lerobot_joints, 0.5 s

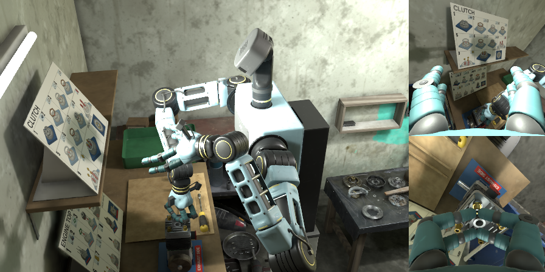R joints 85 11 -109 108 74 -71 -23, 342 38 206, 7 5 -100, -56 83 0, 1, tips 19 -8 108, 19 9 108, -19 6 108, -19 -7 108. L joints 11 70 41 143 -80 68 -58, 385 204 640, 74 -59 -32, -54 -81 24, 112, tips 19 66 131, 19 -66 131, -19 -66 131, -19 66 131. Torso joints 865. Base. Camera 399 1167 1305, -11 -83 -55, -99 16 -3
{"right_j1.pos": 85.1, "right_j2.pos": 11.3, "right_j3.pos": -108.7, "right_j4.pos": 108.0, "right_j5.pos": 73.9, "right_j6.pos": -70.8, "right_j7.pos": -23.2, "right_grip.pos": 1, "right_thumb_x.pos": 18.6, "right_thumb_y.pos": -8.1, "right_thumb_z.pos": 108.2, "right_index_x.pos": 18.6, "right_index_y.pos": 9.2, "right_index_z.pos": 107.9, "right_middle_x.pos": -18.6, "right_middle_y.pos": 5.9, "right_middle_z.pos": 107.9, "right_ring_x.pos": -18.6, "right_ring_y.pos": -6.9, "right_ring_z.pos": 107.8, "left_j1.pos": 11.3, "left_j2.pos": 70.1, "left_j3.pos": 40.6, "left_j4.pos": 143.3, "left_j5.pos": -79.7, "left_j6.pos": 68.1, "left_j7.pos": -57.8, "left_grip.pos": 100, "left_thumb_x.pos": 18.6, "left_thumb_y.pos": 66.1, "left_thumb_z.pos": 131.0, "left_index_x.pos": 18.6, "left_index_y.pos": -66.2, "left_index_z.pos": 131.0, "left_middle_x.pos": -18.6, "left_middle_y.pos": -66.2, "left_middle_z.pos": 131.0, "left_ring_x.pos": -18.6, "left_ring_y.pos": 66.2, "left_ring_z.pos": 131.0, "t1.pos": 864.7, "forward.pos": 0.0, "left.pos": 0.0, "turn_left.pos": 0.0}

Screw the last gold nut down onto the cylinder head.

{"right_j1.pos": 79.6, "right_j2.pos": 12.4, "right_j3.pos": -104.3, "right_j4.pos": 107.5, "right_j5.pos": 71.8, "right_j6.pos": -81.9, "right_j7.pos": 51.9, "right_grip.pos": 0, "right_thumb_x.pos": 18.6, "right_thumb_y.pos": -6.0, "right_thumb_z.pos": 106.9, "right_index_x.pos": 18.6, "right_index_y.pos": 6.6, "right_index_z.pos": 106.0, "right_middle_x.pos": -18.6, "right_middle_y.pos": 3.3, "right_middle_z.pos": 106.3, "right_ring_x.pos": -18.6, "right_ring_y.pos": -4.9, "right_ring_z.pos": 106.8, "left_j1.pos": 11.2, "left_j2.pos": 69.9, "left_j3.pos": 40.7, "left_j4.pos": 143.2, "left_j5.pos": -79.7, "left_j6.pos": 68.3, "left_j7.pos": -57.9, "left_grip.pos": 100, "left_thumb_x.pos": 18.6, "left_thumb_y.pos": 66.1, "left_thumb_z.pos": 131.0, "left_index_x.pos": 18.6, "left_index_y.pos": -66.2, "left_index_z.pos": 131.0, "left_middle_x.pos": -18.6, "left_middle_y.pos": -66.2, "left_middle_z.pos": 131.0, "left_ring_x.pos": -18.6, "left_ring_y.pos": 66.2, "left_ring_z.pos": 131.0, "t1.pos": 864.9, "forward.pos": -0.2, "left.pos": 0.1, "turn_left.pos": 0.0}
